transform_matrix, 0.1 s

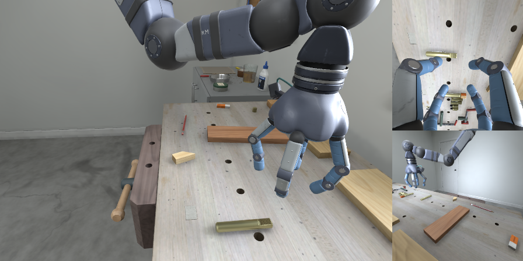R 361 -295 139, 0 0 -100, 78 -62 0, 75, tips 0 -50 147, 40 0 147, 0 40 147, -40 0 147. Base. Camera 185 -559 366, 6 88 -47, 100 -6 2
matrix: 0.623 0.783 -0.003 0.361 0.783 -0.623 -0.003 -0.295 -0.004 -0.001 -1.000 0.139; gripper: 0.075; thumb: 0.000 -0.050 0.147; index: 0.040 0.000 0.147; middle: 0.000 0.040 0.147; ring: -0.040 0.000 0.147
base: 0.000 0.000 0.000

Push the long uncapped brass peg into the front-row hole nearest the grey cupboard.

matrix: 0.887 0.462 0.000 0.354 0.462 -0.887 -0.002 -0.289 -0.001 0.002 -1.000 0.121; gripper: 0.060; thumb: 0.000 -0.040 0.146; index: 0.035 0.000 0.146; middle: 0.000 0.035 0.146; ring: -0.035 0.000 0.146
